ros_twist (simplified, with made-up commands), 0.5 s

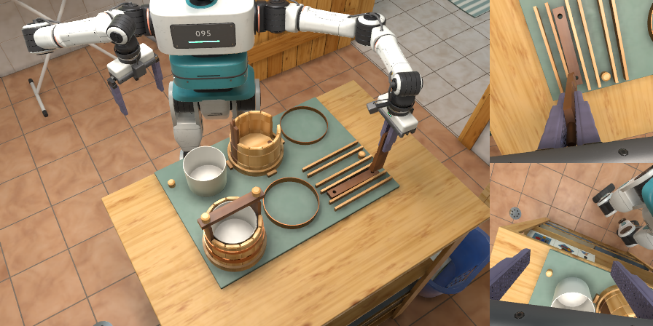R 340 -190 279, 0 0 -100, -69 73 0, 128. L 483 548 188, 0 1 -100, -93 -37 0, 11. Base. Camera 1320 127 1282, -58 -1 -81, 2 100 -2

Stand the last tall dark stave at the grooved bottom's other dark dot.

right_twist: {linear: {x: 0.000, y: 0.000, z: 0.000}, angular: {x: 0.00, y: 0.00, z: 0.00}}
right_gripper: {position: 0.128}
left_twist: {linear: {x: -0.127, y: -0.219, z: 0.000}, angular: {x: 0.00, y: 0.00, z: -1.07}}
left_gripper: {position: 0.000}
cmd_vel: {linear: {x: 0.000, y: 0.000}, angular: {z: 0.000}}
